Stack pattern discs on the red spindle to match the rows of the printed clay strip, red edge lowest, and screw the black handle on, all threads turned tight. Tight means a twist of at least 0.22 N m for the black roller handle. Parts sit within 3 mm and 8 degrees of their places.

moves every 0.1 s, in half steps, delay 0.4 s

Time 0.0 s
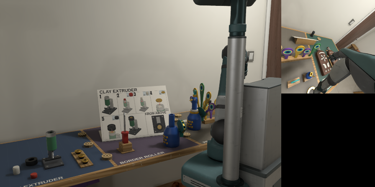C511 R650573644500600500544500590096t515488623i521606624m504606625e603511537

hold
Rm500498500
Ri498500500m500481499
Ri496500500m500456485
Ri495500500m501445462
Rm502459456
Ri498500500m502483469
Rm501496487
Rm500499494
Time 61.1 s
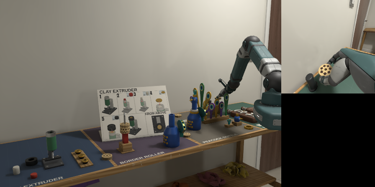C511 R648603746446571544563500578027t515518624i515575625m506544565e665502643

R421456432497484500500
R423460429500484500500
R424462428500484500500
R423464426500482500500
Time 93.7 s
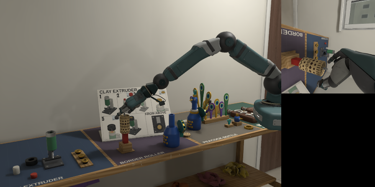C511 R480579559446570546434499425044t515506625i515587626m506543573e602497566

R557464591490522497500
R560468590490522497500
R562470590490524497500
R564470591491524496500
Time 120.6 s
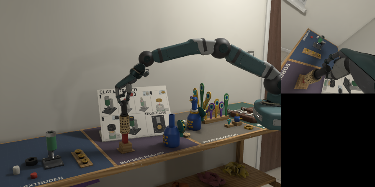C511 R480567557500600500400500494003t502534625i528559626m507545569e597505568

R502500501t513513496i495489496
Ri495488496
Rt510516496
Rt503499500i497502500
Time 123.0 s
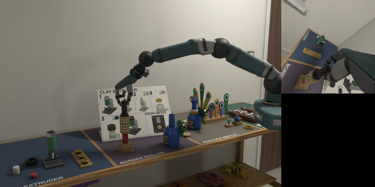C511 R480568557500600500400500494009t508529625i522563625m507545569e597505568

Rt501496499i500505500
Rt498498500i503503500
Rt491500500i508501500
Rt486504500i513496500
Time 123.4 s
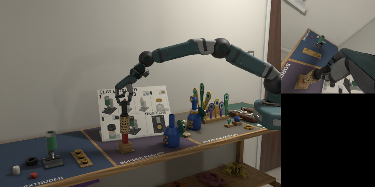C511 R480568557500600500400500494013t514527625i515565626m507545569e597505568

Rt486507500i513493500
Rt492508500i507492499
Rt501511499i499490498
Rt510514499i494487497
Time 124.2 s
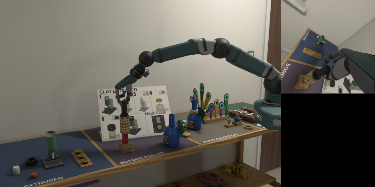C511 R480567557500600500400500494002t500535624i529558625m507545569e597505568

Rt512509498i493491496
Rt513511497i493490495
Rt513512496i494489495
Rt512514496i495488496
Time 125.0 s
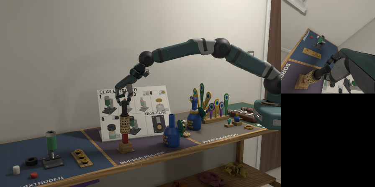C511 R480568557500600500400500494010t509529625i520563625m507545569e597505568

Rt499496500i501505500
Rt493498500i506502500
R499500502t488502500i512498500
Rt485507500i514494500
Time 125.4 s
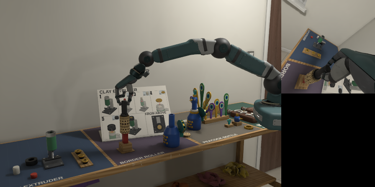C511 R480568557500600500400500494013t515527625i515566625m507545569e597505568

Rt489508500i510492500
Rt498510499i503491499
Rt507513499i496488498
Rt511514498i492486496
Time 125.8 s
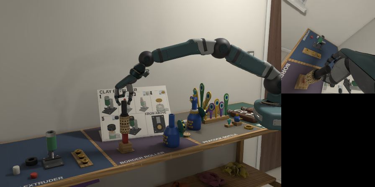C511 R480568557500600500400500494016t506525624i524567625m507545569e597505568

Rt512508500i493490497
Rt512508499
Ri494490496
Rt512509498i494490496
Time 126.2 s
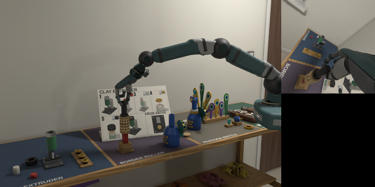C511 R480568557500600500400500494001t501535624i530558625m507545569e597506568

Rt513510497i494490496
Rt513512496i494489495
Rt513513495i495489495
Rt512514495i496488495
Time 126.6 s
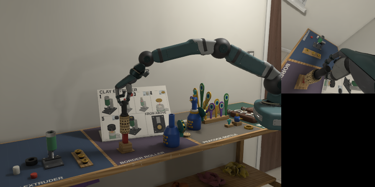C511 R480567557500600500400500494005t503532625i526560626m507545569e597506568

R502500501i497487496
Rt504500500i497501500
Rt501497500i498504500
Rt500496500i500505500
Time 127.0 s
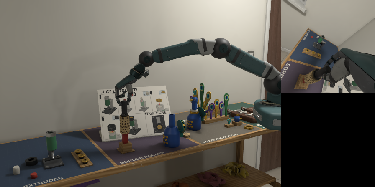C511 R480568557500600500400500494011t510529625i519563625m507545569e597506568

Rt496497500i504503500
Rt490501500i510500500
Rt486505500i514495500
Rt487508500i513493500
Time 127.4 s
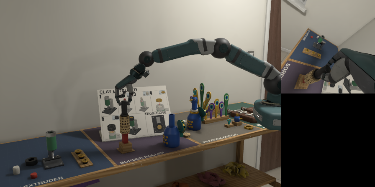C511 R480568557500600500400500494015t514526625i515567625m507545569e597505568

Rt494509499i505492499
Rt504511499i498489498
Rt510514498i493486496
Rt513509500
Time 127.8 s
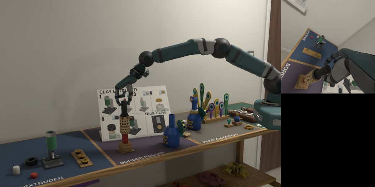C511 R480568557500600500400500494013t503527625i527566626m507545569e597505568

Ri494490497
Rt512508499i494490497
Rt512509498i493490496
Rt512509497i493489495
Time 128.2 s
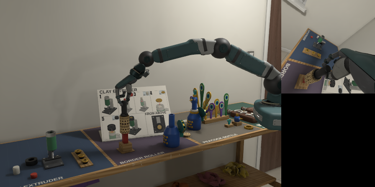C511 R480568557500600500400500494001t501535624i529558625m507545569e597505568

Rt513511496i493489495
Rt513512496i494489495
Rt512514496i495488496
Rt511515496i497487496
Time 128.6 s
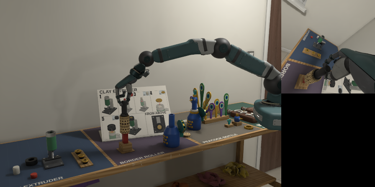C511 R480567557500600500400500494006t504532625i526561626m507545569e597505568

Rt504500500i496501500
Rt502498499i498503499
Rt501496499i499505499
Rt499497499i502503500
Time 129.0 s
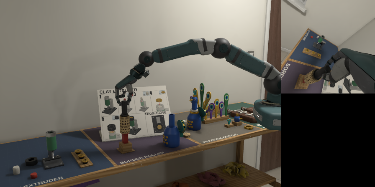C511 R480568557500600500400500494011t512528625i518564626m507545569e597505568

Rt493499500i507501500
Rt487503500i513497500
Rt485507500i513493500
Rt491508500i509492500
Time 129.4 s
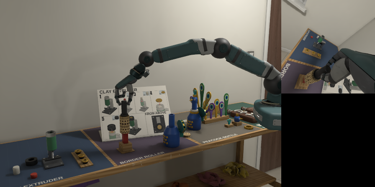C511 R480568557500600500400500494016t515525624i515568625m507545569e597505568

Rt500510500i501490499
Rt508513499i495488497
Rt511514498i492486496
Rt512509499i494490497
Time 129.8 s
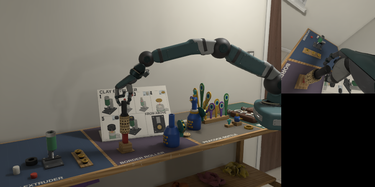C511 R480568557500600500400500494011t500528624i529564625m507545569e597505568

Rt512508499i494490497
Ri494490496
Rt512509497i493490495
Rt513511497i493490495
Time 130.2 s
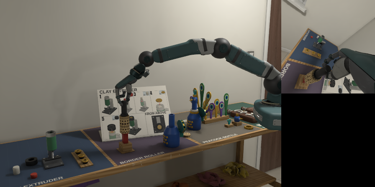C511 R480568557500600500400500494002t501535624i528559625m507545569e597505568

Rt514512496i494489495
Ri495488496
Rt511515496
Rt509516495i498487496
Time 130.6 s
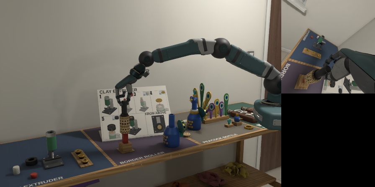C511 R480568557500600500400500494007t504531625i524561625m507545569e597505568

Rt502499499i497502500
Rt501496499i499505500
Rt499496500
Rt495498500i505502500
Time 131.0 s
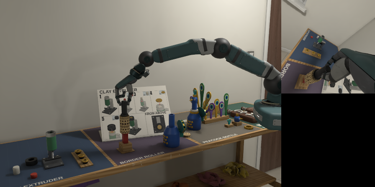C511 R480568557500600500400500494011t513528625i517564626m507545569e597505568

Rt489501500i511498500
Rt485506500i514494500
Rt487508500i511493500
Rt496509500i504492499
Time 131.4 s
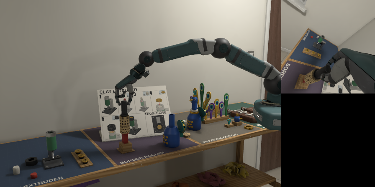C511 R480568557500600500400500494017t514525624i516569626m507545569e597505568

Rt506512499i497489497
Rt511514498i493486496
Rt512509499i493490497
R500500500
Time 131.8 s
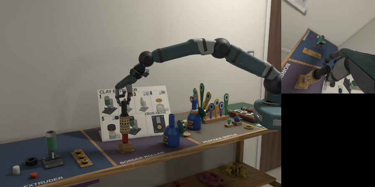C511 R480568557500600500400500494009t498530625i531563626m507545569e597505568

Rt512508499
Rt512509498i494490496
Rt513510497i494490495
Rt513511496i494489495
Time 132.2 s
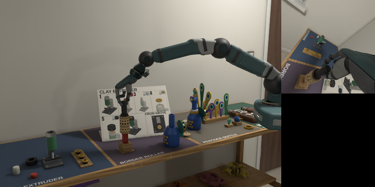C511 R480568557500600500400500494003t502534625i528559625m507545569e597505568

Rt513513495i495489495
Ri495488496
Rt510515496
Rt504500500i497501500
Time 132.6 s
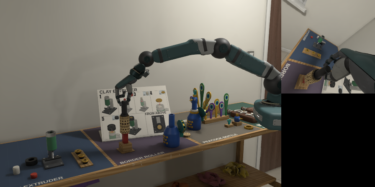C511 R480568557500600500400500494008t506530625i523562625m507545569e597505568

Rt502497500i498504500
Rt501496500i499505500
Rt498497500i503503500
Rt492500500i509500500
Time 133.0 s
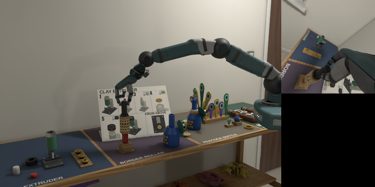C511 R480568557500600500400500494012t514528625i516564625m507545569e597505568

Rt486505500i513496500
Rt486508500i513493500
Rt492509499i507492499
Rt502511499i500490498
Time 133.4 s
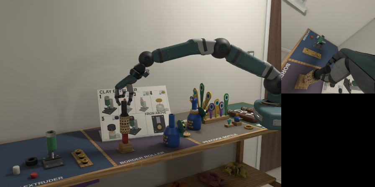C511 R480568557500600500400500494018t513524625i517569626m507545569e597505568

Rt509513499i493487497
Rt511513498i493487496
Rt512508499i494490497
hold
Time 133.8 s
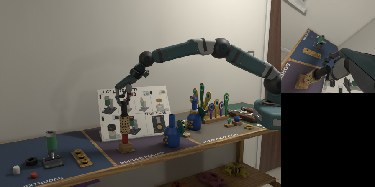C511 R480568557500600500400500494006t499532625i531561625m507545569e597505568

Rt513508498i494491496
Rt513509497i493490495
Rt513511496i493490495
Rt513512496i494489495
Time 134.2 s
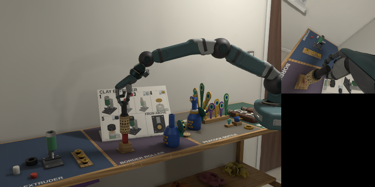C511 R480568557500600500400500494003t502534624i528559625m507545569e597505568

Rt512514496i495488496
Rt511515496i496487496
Ri498487496
Rt503499500i498502500
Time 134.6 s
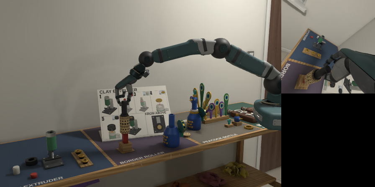C511 R480568557500600500400500494009t507530624i522562625m507545569e597505568

Rt501496499i499505500
Rt499496499i500505500
Rt494498500i506502500
Rt488502500i512498500
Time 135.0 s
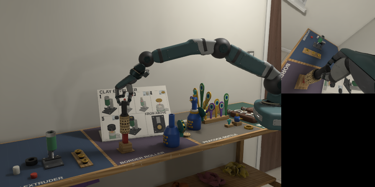C511 R480568557500600500400500494011t514528625i516564625m507545569e597505568

Rt485507500i514494500
Rt489508500i510492500
Rt498510500i502491499
Rt507512499i495488497
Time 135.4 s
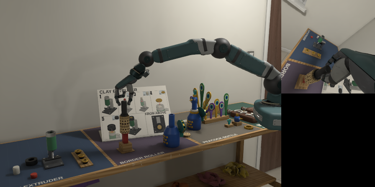C511 R480568557500600500400500494018t511524624i519569626m507545569e597505568

Rt511514498i492486496
Rt512508499i494490497
Rt512508499
Rt513508499i495490496
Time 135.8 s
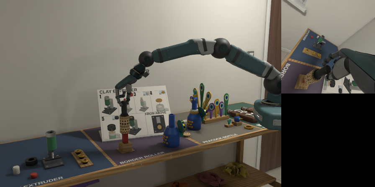C511 R480568557500600500400500494004t499534625i530559625m507545569e597505568

Rt512510498i494490496
Rt513511497i494490495
Rt513512496i494489495
Rt513513495i494488495
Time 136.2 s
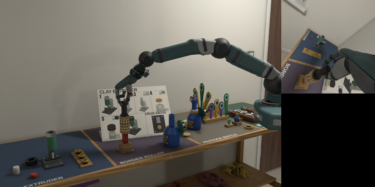C511 R480568557500600500400500494004t503533625i527559626m507545569e597505568

Rt512514495
Ri497487496
Rt504500500i497502500
Rt501497500i498505500
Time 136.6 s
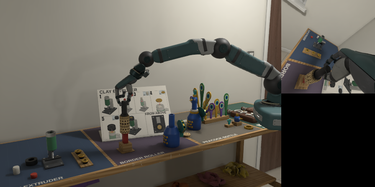C511 R480568557500600500400500494009t508530625i522563626m507545569e597505568

Rt500496500i499505500
Rt497497500i504503500
Rt491501500i510499500
Rt486505500i514495500
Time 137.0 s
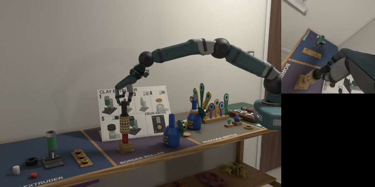C511 R480568557500600500400500494013t514527625i515565626m507545569e597505568

Rt486508500i512493500
Rt494509499i506492499
Rt504512499i498489498
Rt510514498i493486496
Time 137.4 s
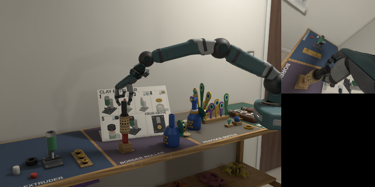C511 R480568557500600500400500494017t508525625i522568626m507545569e597505568

Rt512509499i493489497
Rt512508499
Ri494490496
Rt512509498i494490496
